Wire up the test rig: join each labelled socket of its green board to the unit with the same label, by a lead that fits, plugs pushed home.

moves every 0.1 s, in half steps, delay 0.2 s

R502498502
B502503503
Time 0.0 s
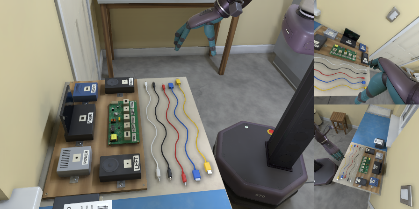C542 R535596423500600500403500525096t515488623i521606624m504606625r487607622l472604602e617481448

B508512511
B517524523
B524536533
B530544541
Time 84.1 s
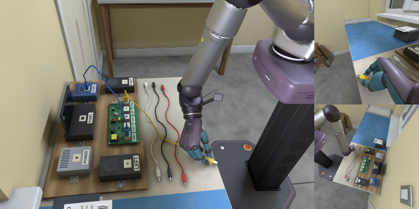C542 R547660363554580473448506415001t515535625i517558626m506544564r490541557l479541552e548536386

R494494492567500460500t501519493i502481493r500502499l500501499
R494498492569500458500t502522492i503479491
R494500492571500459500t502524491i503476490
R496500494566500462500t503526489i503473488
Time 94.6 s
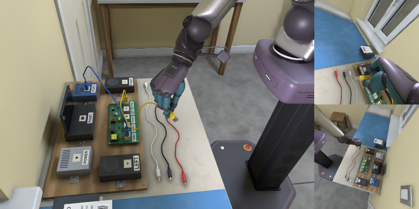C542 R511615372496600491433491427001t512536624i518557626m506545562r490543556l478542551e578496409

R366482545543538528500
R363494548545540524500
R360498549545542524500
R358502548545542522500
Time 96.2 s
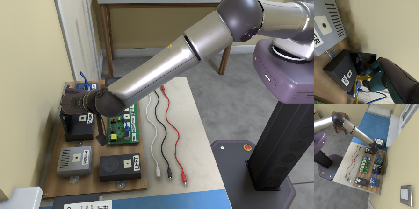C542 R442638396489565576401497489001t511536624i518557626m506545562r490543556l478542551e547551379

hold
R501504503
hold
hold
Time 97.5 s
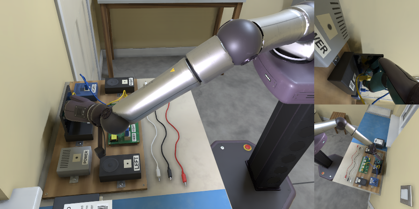C542 R442643396484560578402478497001t511536624i518557626m506545562r490543556l478542551e549564372

R501498503501502504500
hold
hold
hold
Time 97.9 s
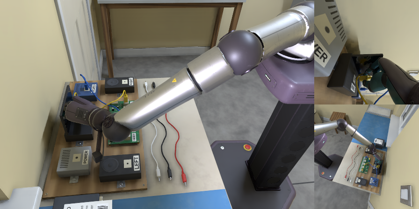C542 R441643396482558579405470500001t511536624i518557626m506545562r490543556l478542551e550568371

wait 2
R504500501501502503500
R506504500500502506500
R506506500
R504508501
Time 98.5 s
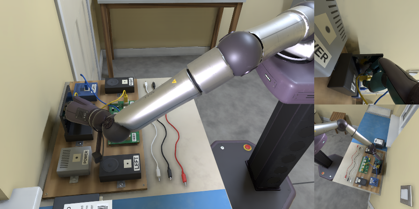C542 R441643396482557580405469501001t511536624i518557626m506545562r490543556l478542551e550569371

R501506503
R501506503
R501508503
R502508501
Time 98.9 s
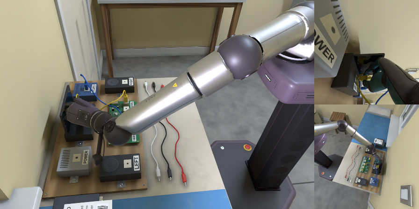C542 R442645396481557580406467501001t511536624i518557626m506545562r490543556l478542551e550571370

hold
R503506503
hold
hold
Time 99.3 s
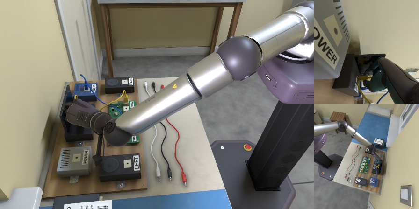C542 R442645396481557580406467501000t510536624i518558626m506545562r490543556l478542551e550572371

R503506503496502499500t508527489i504471486
R503508503492502497500t508528488i504470485
R503510503490500499500
R504510506488500498500
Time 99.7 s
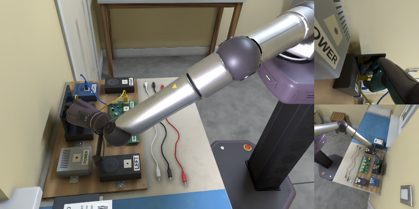C542 R442646396481558579406467502000t509536624i516558626m506545562r490543556l478542551e550572371

R504510506488500498500
R505510504488500498500
R505510504490500499500
hold
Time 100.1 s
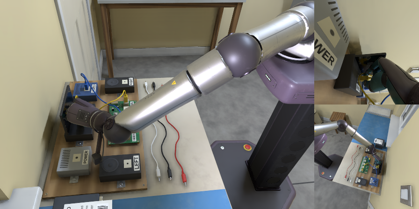C542 R442646396481562576405468504000t508537624i516558626m506545562r490543556l478542551e549570371

hold
hold
R505512504
R507514505496500499500
R507518505
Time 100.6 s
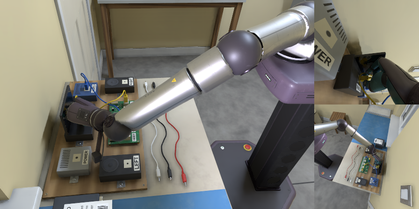C542 R442647396481565574405468504000t508537624i516558626m506545562r490543556l478542551e549568371

R507520505
R508522503497500497500
R508522503
R507522505
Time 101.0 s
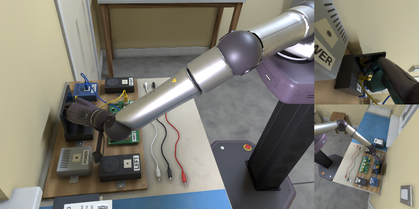C542 R442647396481565573406467504000t507538623i516558626m506545562r490543556l478542551e549569371

hold
hold
hold
R507520505496502499500t512528488i507466483
R509520505495502502500
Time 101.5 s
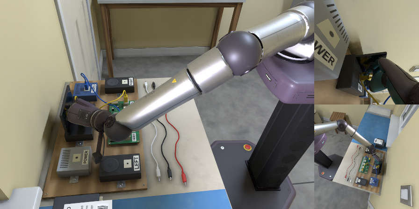C542 R442648396481565573405468504000t506539623i516559626m506545562r490543556l478542551e549569371

R509522505494500504500
R509522505495500502500
R506522506496500501500t513527488
hold
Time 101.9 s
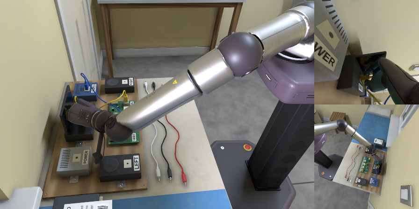C542 R442648396479566572406465505000t505540622i515560627m506545562r490543556l478542551e550569371

R506520506
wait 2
R507514505
R507516505
R509518505
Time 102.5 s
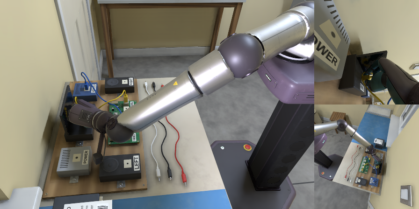C542 R442649396479567571407464506000t505541622i515560627m506545562r490543556l478542551e550570370

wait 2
R507512505
R505504504
R502498505
R502494505
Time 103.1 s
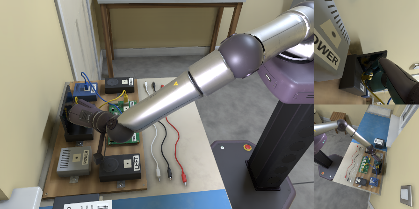C542 R442649396479567572407464506000t505541622i515560627m506545562r490543556l478542551e550570370

R503494503
hold
R503496503
hold
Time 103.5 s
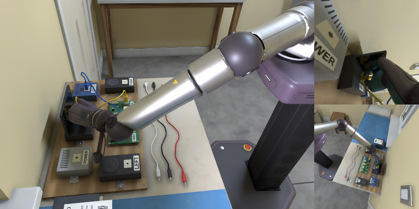C542 R442648396480567571406465506000t506540623i516559627m506545562r490543556l478542551e550569370

hold
Rt511525489i506468484m500500501r500500501l500500501
R503498503t510511496i503483493m500498504r500499504l501498502
Rt509495501i500500498m500500506r500498508l501499505
Rt508489502i498507499m500499506r500499505l501498504
Rt508489501i498508499m500500506l500499503
